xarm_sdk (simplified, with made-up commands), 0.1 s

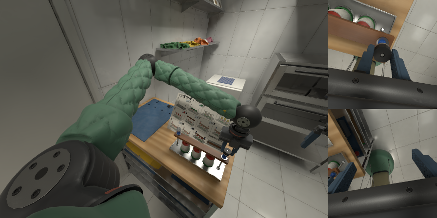R 670 -216 1200, 0 0 -100, 0 -100 0, 110. L 563 45 1081, 0 0 -100, 19 -98 0, 32. Base. Head 42 34. Camera 131 58 1541, 61 55 -57, 67 -74 -1
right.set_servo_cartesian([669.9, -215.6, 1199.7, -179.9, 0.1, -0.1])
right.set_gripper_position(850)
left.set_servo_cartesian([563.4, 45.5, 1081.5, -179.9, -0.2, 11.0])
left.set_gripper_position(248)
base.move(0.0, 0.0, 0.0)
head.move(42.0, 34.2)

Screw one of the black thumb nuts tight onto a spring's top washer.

right.set_servo_cartesian([669.8, -215.7, 1199.7, -180.0, 0.1, -0.1])
left.set_servo_cartesian([562.6, 45.4, 1081.3, -179.9, -0.1, -17.5])
left.set_gripper_position(172)
